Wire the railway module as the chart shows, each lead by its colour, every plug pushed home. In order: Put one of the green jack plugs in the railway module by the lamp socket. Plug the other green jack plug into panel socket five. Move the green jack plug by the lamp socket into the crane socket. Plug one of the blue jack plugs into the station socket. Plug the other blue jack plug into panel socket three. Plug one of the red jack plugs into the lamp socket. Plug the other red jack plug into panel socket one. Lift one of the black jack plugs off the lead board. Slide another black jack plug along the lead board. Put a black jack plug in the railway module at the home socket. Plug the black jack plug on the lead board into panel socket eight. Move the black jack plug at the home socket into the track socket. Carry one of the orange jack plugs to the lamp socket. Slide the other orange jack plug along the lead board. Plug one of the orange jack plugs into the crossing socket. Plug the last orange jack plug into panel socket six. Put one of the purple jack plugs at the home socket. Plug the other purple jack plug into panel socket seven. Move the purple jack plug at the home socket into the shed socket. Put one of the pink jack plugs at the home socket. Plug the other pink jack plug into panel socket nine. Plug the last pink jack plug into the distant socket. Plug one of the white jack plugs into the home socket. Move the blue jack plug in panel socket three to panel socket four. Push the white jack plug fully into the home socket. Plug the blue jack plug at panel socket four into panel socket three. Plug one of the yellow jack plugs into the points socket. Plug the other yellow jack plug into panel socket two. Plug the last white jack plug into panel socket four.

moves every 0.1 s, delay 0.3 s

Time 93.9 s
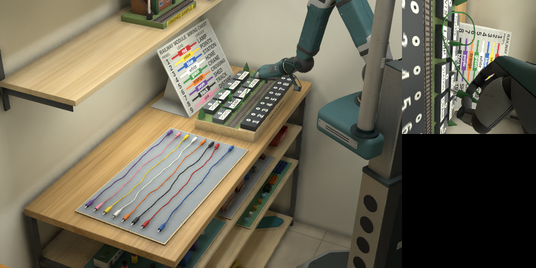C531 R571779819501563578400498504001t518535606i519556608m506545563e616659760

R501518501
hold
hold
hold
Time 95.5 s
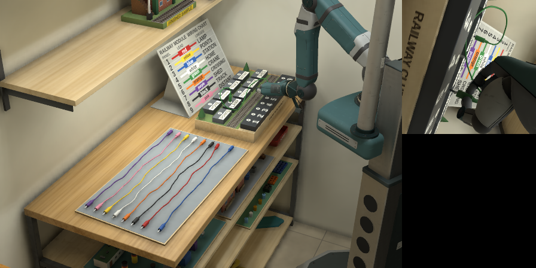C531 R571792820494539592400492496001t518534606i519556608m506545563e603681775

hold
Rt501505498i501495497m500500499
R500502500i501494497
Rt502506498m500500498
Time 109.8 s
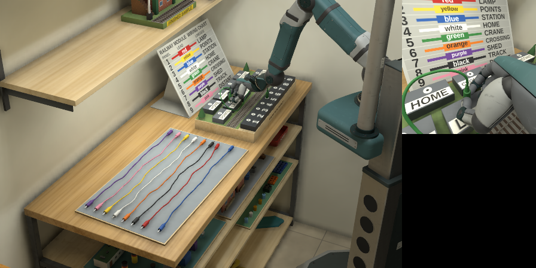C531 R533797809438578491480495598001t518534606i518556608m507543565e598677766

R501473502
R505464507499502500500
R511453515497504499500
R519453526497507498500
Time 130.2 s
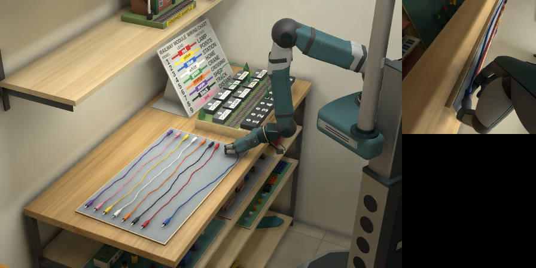C531 R530813745444552565425500434002t518534606i518557608m506543571e573694732

R509471511489509500500t501503499i501497499m500500497
R516464518481515501500
R520462522477518501500m500501498
R520464524477519502500t500504498i500497498
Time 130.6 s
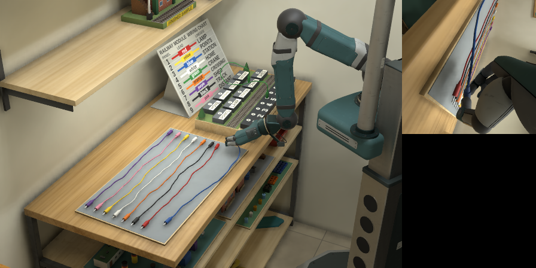C531 R531803747447556564421496439001t518534606i519556608m506543567e579683733

R520468525477520502500i500496498m500501498
R520472527478521503500t500505497
R520477529479521504500t501506497i501495497m500501498
R518481532480522504500t501505498i501496498
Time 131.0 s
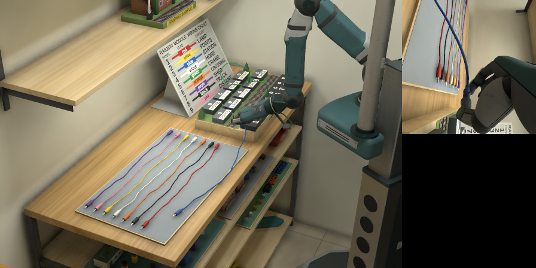C531 R540789755462575554409477467002t518534606i519556608m506544565e594666738

R517485535480523504500t501506497i501495497
R517489537481523505500i501494497
R516493538482523506500t501507496
R515496538482523507500
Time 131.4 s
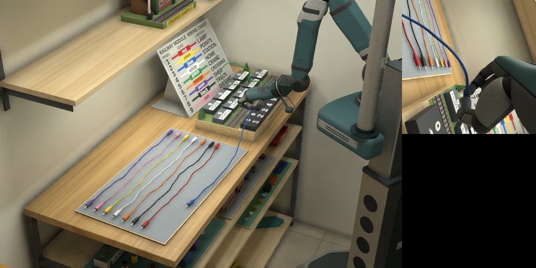C531 R548781767471587539406467505002t518534606i519556608m506545563e607657741

R512497540482523508500
R509498541483523508500
R506500543483523509500
R505502543483523509500
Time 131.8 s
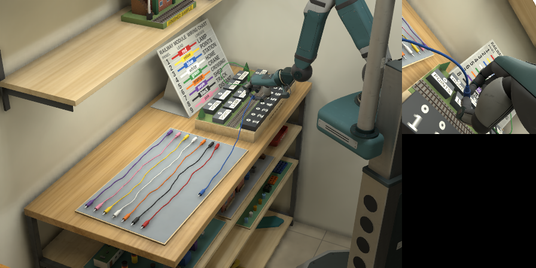C531 R554779781473593524418464545002t518534606i519556608m506545563e613655747

R503503544483523510500
R501503545483523511500
R500504546484523512500
R500504547484522512500
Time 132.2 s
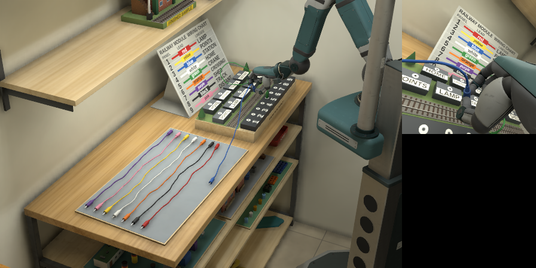C531 R555779798465593510443470576002t518534606i519556608m506545563e615656754

R500504547484522512500
R500505546485522513500
R499508543486520512500
R500513538488518511500
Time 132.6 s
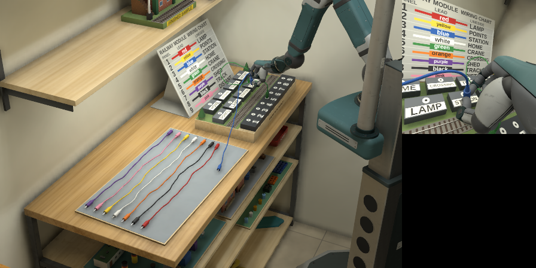C531 R554781816451587501475485596002t518534606i519556608m506545563e615661762

R501520525493511507500
R501523511497505503500
R502516504
Rt500505498i501496498m500500499
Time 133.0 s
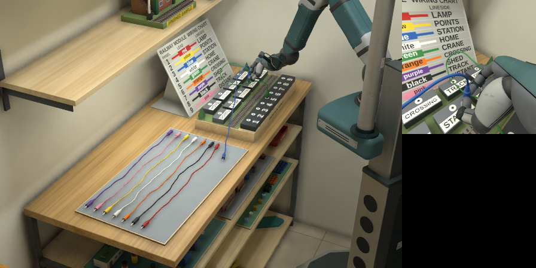C531 R553786830439579501500500600002t518534606i519556608m506545563e613668770

R501501500t500503498i501497499
Rm500499501
R500500500
Rm500499502
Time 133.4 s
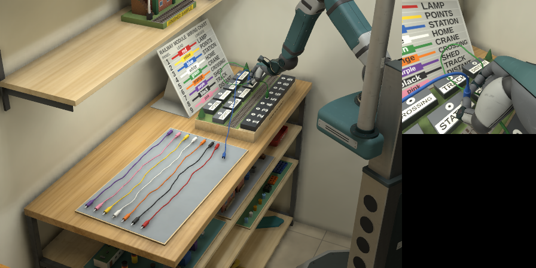C531 R553790831438579501502500600002t518534606i519556608m506545562e611671773

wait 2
R499500500
R492503500501499501500
R485506500503497501500
R481507499504496502500
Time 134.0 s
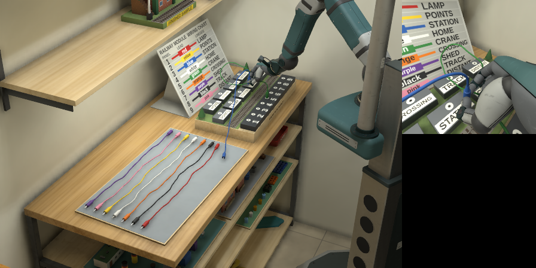C531 R553790831438579501501500600001t518534606i519556608m506544565e611671773

R481507499503497502500
R487507499502498501500
R494508500501499501500
R498507500
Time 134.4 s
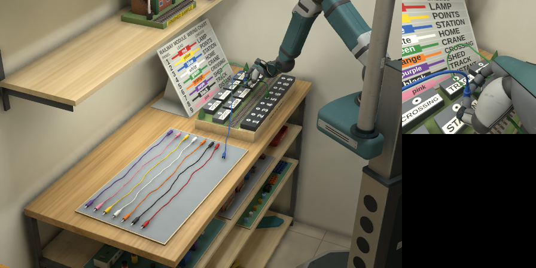C531 R547792831437578501497496600001t518534606i519556608m506544565e607675774

R500506500
R500504500
R500504500
hold
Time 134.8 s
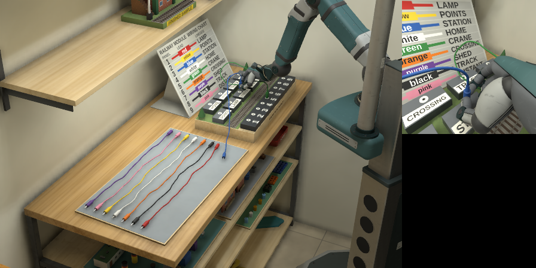C531 R544795831436577502496495600001t518534606i519556608m506544565e605678775

hold
hold
hold
hold
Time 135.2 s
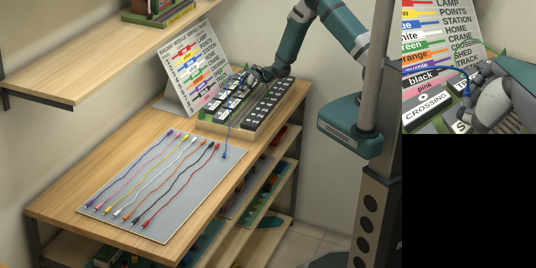C531 R544797831436577502496495600001t518534606i519557608m506544565e605679775

Rt500505498i500495497m500500501
R500501500t501508496i501492495
R500503500t501509496m500501499
R500505500t501510495i502491495
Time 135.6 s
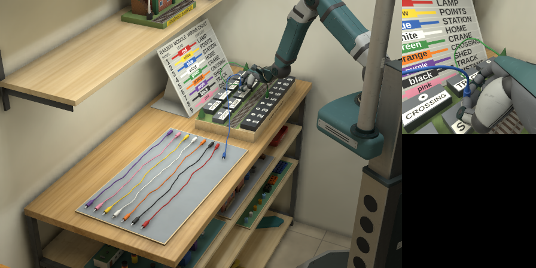C531 R544797831436577502496495600001t518534606i519557608m506544565e605679775

R500507499t501511495i502490495m500501498
R500508499t501512494i503488493
R500507498t501514493i502486492
R500506497t501516491i503484490
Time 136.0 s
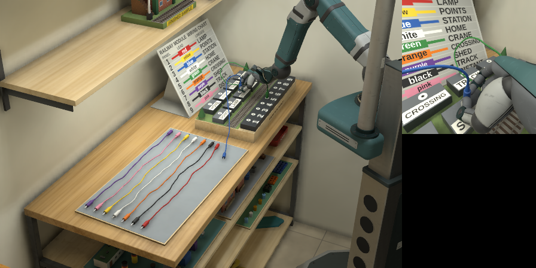C531 R544798831436577502496495600002t518534606i519556608m506545564e605680776

R499507497t502518490i504483489
R499507499t502519488i504481487
R499507500i503481487
R500508501
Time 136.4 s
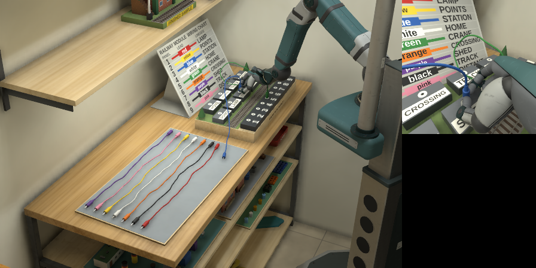C531 R544799831436576502496494600001t519535606i519557608m506545563e604681776

R501508501
R501508500
R502508499
R501509498
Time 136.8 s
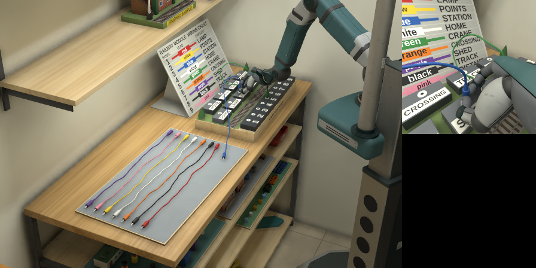C531 R544799831436577502496494600001t520535606i519557608m506545563e604682777

R500509497
R499507497
R499506498
R499506499
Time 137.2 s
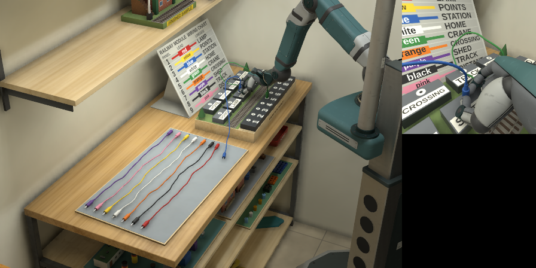C531 R545800831436577502496494600001t520535606i519557608m506545563e604682777

R499504500
R500502500
hold
hold
R499501500t500515492i503485491
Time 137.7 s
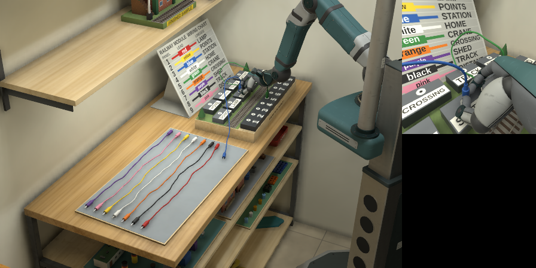C531 R545800831436577502496495600001t520535606i519557608m506545563e604682777

R498500500t500505497i501494497
Rt500499500i500501500
R499498500t500496500i500503500
R499492499t501496501i500504500
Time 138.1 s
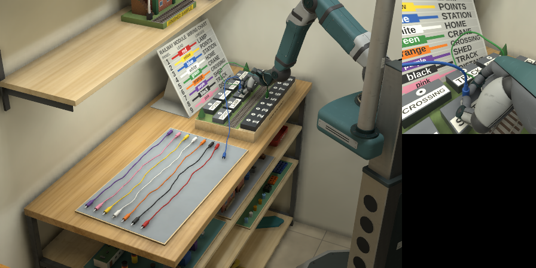C531 R544800831436577502496495600001t519535606i518557608m506545563e604682777

R499486500
R500484500t500501500i500503500m500499504
R500485500t498501500m500498507
R500491499i499501500m500498508
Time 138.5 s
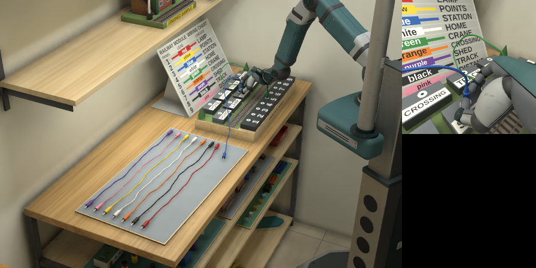C531 R544797831436577501496495600007t520531607i519560608m506545563e605680776

Rm500500506
R500500500m500500504
hold
Rt500505500i501494500m500500502
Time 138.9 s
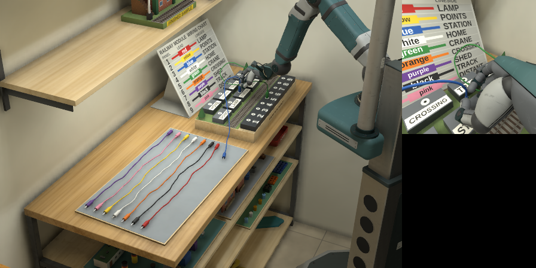C531 R544793831436577501496495600006t518532607i518562608m506543571e606676774

R500498501
R499497501i501494500
R499498501i501494500
R500501501i501494499
R500504500t500502500i501494499
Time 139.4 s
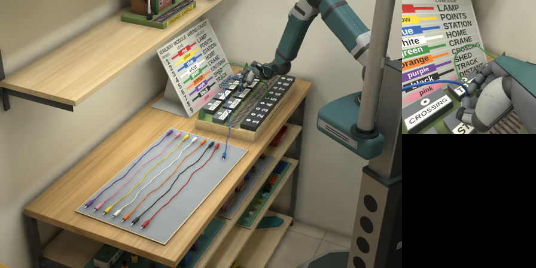C531 R544793832436577502496495600000t518536607i519557608m506543574e606676774

R500507500t500498499i500499499
R500511500t500503498i500496498m500500499
R500513499t500507496i501492495m500500497
R499511499t501510495i502490494
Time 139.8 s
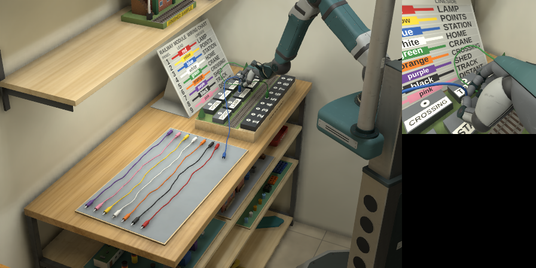C531 R544793832436577502496495600000t518536607i520552609m506543574e606677774

R499511499m500500497
R500508499m500500497
R500504500m500500497
R500503500
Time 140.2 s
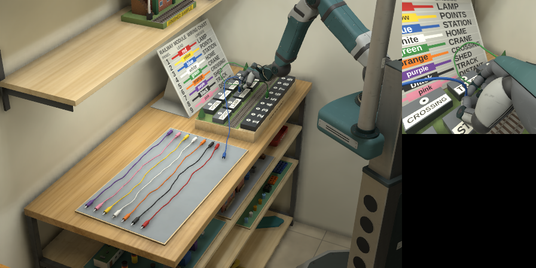C531 R544795832435576502496494600000t519535606i519553608m506543572e605679775

Rm500500497
hold
Rm500500497
Rt500508497i502492496
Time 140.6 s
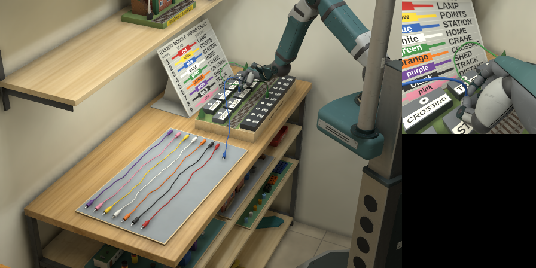C531 R544795832436577502496495600000t518535606i519553608m506543567e606678775

Rt500503499i501497499m500500501
R499502500t500499500i500501500
R499501500t499496500i498503500
R500499500t500494500i499505500
R504494500t499491501i498514500m500500503
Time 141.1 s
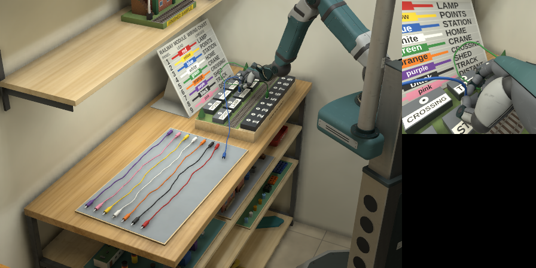C531 R544795832436577502496495600000t519535606i520553608m506543567e606678775

R509488501500501500500t499495501m500500505
R513483501500502500500t499499500i499506499m500500505
R516478500500502500500m500500504
R520470500500503500500t500502500
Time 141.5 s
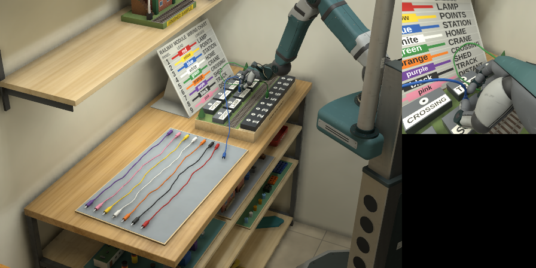C531 R546792832436577502497495600012t518527606i518565608m506543570e607676774

R524462499500503499500i500499500
R522458491500501498500m500500501
R514459480501497495500
R499468463502489492500
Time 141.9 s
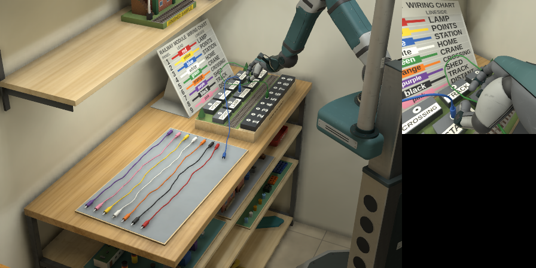C531 R554780832436577505501495600011t518529606i518566607m506543573e615665769

R486480448503483489500
R478493440503479488500
R475502438503477488500
R475508438504476488500
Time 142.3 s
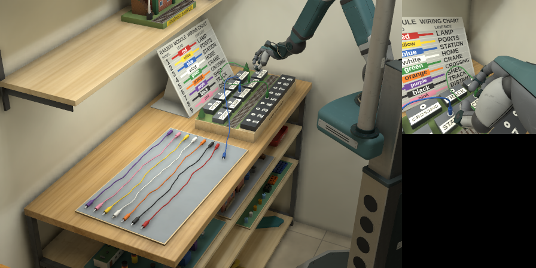C531 R555767818444583499487492599010t518529606i518565607m506543574e623654755

R475512438504476489500
R474514437504475489500
R474515437505475489500
R474515437505474490500
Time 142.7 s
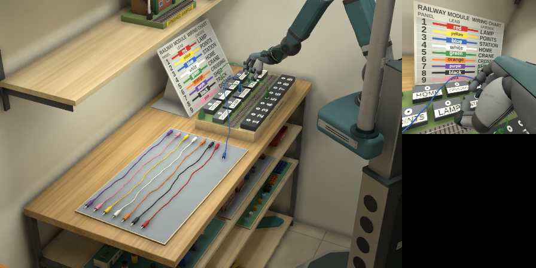C531 R547770793461592489455491589010t518529606i518565607m506543574e621651746

R474514436506474491500
R474515436506473491500
R475517436506474491500
R477521440506475493500
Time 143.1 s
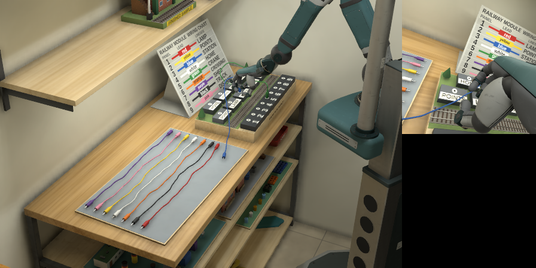C531 R538776769480597486426494567010t518529606i518565607m506543574e614652740

R480527445505478494500
R485533457503484496500
R490539469501490498500
R494542480500495500500
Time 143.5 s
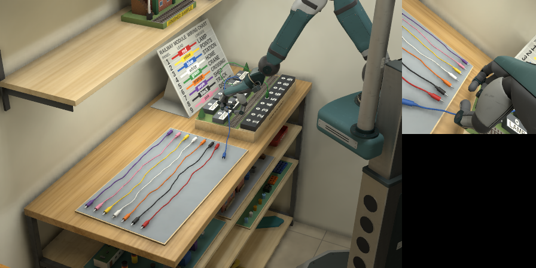C531 R530784747495599491407499537010t518529606i518565607m506543574e604657734

R496541486500497501500
R498526491
R500510496500499500500
hold
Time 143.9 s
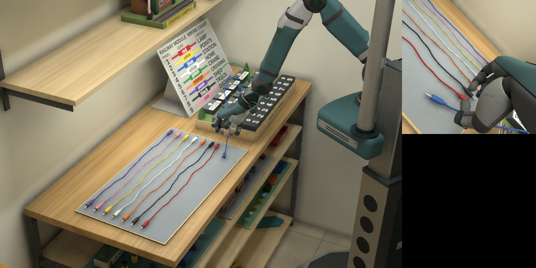C531 R527801738498600492404500527010t518529606i518565607m506543574e591668732

R500500499
R499502498
R498510494500499500500
R497519489500498500500
